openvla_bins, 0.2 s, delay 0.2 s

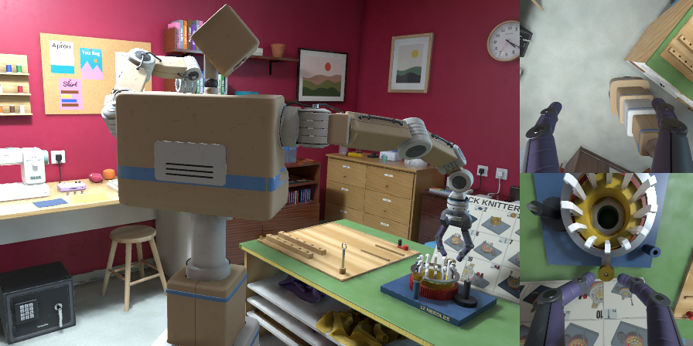R 598 253 1333, -3 98 19, -61 -17 77, 32, tips 0 -25 146, 0 24 146. L -287 -107 1673, -3 98 19, 96 8 -26, 126, tips 0 75 146, 0 -74 147. Base. Camera 1380, 2 -98 -19

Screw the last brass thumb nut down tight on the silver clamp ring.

128 130 128 130 68 115 65 128 128 128 128 128 128 128 128 128 128 128 128 255 128 128 128 128 128 128 128 128 128
